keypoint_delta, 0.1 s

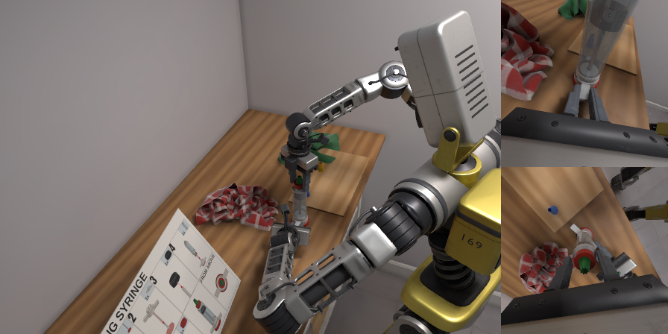R 86 867 1004, 0 100 0, 62 0 -78, 46. L 73 1011 958, 24 53 81, 96 0 -29, 17. Base. Camera 1036, -5 62 78, 100 8 0

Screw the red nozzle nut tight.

R500499500494500495506500505 L500500500483501505516501495 B500500500
